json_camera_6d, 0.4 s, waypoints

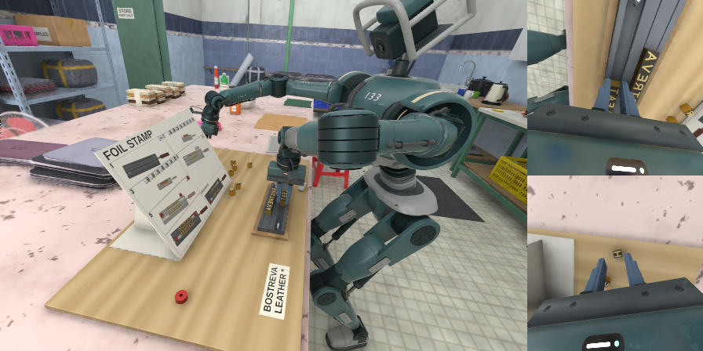R -261 -113 995, -35 84 41, -15 -48 86, 32. L 63 76 759, -6 87 50, -98 -15 13, 17. Base. Camera 480, 6 -87 -48
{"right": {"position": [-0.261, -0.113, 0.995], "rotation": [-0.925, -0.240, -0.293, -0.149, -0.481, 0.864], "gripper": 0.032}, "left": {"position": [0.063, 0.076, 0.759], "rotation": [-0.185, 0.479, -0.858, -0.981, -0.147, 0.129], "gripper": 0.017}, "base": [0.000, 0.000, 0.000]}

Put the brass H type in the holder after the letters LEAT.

{"right": {"position": [-0.261, -0.112, 0.996], "rotation": [-0.926, -0.239, -0.293, -0.149, -0.481, 0.864], "gripper": 0.032}, "left": {"position": [0.063, 0.078, 0.762], "rotation": [-0.185, 0.479, -0.858, -0.981, -0.146, 0.130], "gripper": 0.032}, "base": [0.000, 0.000, 0.000]}
